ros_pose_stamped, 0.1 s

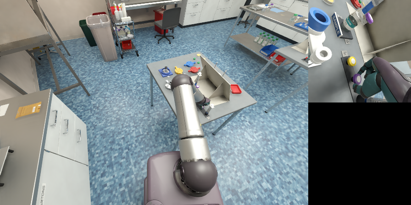R 587 -296 890, -18 -25 -95, 80 -59 1, 15, tips 15 25 124, 16 66 125, 6 44 73, -10 40 64, -22 39 58. Base. Camera 17 150 1748, 59 -2 -80, -4 -100 0
pose: {position: {x: 0.5875, y: -0.2961, z: 0.8898}, orientation: {x: 0.882, y: 0.444, z: -0.137, w: 0.074}}
gripper: {position: 0.0148}
thumb: {thumb_x: 0.0149, thumb_y: 0.0251, thumb_z: 0.1241}
index: {index_x: 0.0155, index_y: 0.0660, index_z: 0.1251}
middle: {middle_x: 0.0058, middle_y: 0.0437, middle_z: 0.0726}
ring: {ring_x: -0.0101, ring_y: 0.0404, ring_z: 0.0645}
little: {little_x: -0.0216, little_y: 0.0394, little_z: 0.0583}
base: {forward: 0.0000, left: 0.0000, turn_left: 0.000}

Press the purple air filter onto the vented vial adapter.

pose: {position: {x: 0.5874, y: -0.2961, z: 0.8898}, orientation: {x: 0.882, y: 0.444, z: -0.137, w: 0.074}}
gripper: {position: 0.0000}
thumb: {thumb_x: 0.0168, thumb_y: 0.0399, thumb_z: 0.1203}
index: {index_x: 0.0174, index_y: 0.0546, index_z: 0.1218}
middle: {middle_x: 0.0058, middle_y: 0.0437, middle_z: 0.0697}
ring: {ring_x: -0.0101, ring_y: 0.0404, ring_z: 0.0616}
little: {little_x: -0.0210, little_y: 0.0394, little_z: 0.0569}
base: {forward: 0.0000, left: -0.0001, turn_left: 0.000}
